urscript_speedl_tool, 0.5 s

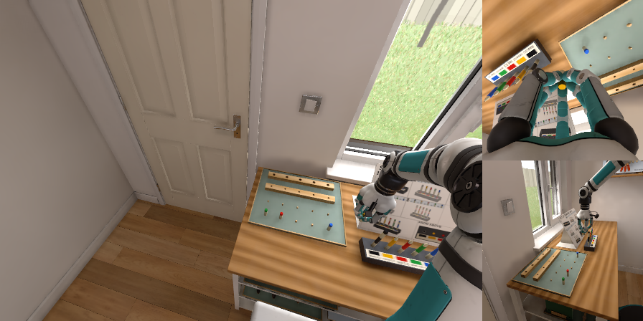R 444 649 410, 0 100 0, 14 0 99, 9, tips 0 -13 147, 11 -4 146, 7 10 147, -8 11 147, -13 -4 147. Base. Camera 845, 0 68 73, 100 0 0

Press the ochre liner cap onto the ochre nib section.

speedl(in_tool([-0.206, -0.056, -0.009, 0.00, 0.00, 0.00]), a=5)
rq_move(255)
set_thumb([0.000, 0.000, 0.000])
set_index([0.000, 0.000, 0.000])
set_middle([0.000, 0.000, 0.000])
set_ring([0.000, 0.000, 0.000])
set_little([0.000, 0.000, 0.000])
set_base([0.000, 0.000, 0.000])
